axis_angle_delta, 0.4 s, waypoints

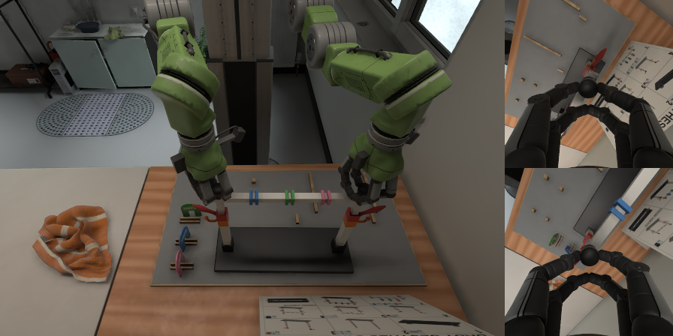R 659 -23 320, -1 0 -100, 80 59 -1, 20, tips 18 -17 146, 18 20 146, -18 5 141, -18 -5 141. L 658 290 319, -1 0 -100, 88 47 -1, 20, tips 18 17 146, 18 -19 146, -18 -5 141, -18 4 141. Base. Camera 999 80 786, -66 -2 -75, -2 100 -2

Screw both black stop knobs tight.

right position: -0.1 -0.1 -0.1; rotation: -0.01 0.01 -1.00 6.1; gripper: 0.6; thumb: 0.0 3.3 -1.9; index: 0.0 -4.7 -3.1; middle: 0.0 -2.9 -2.0; ring: 0.0 3.0 -2.1
left position: -0.1 0.0 0.0; rotation: -0.02 0.01 -1.00 6.1; gripper: 0.6; thumb: 0.0 -3.2 -1.9; index: 0.0 4.6 -3.0; middle: 0.0 3.1 -2.2; ring: 0.0 -3.1 -2.2
base: 0.0 0.0 0.0
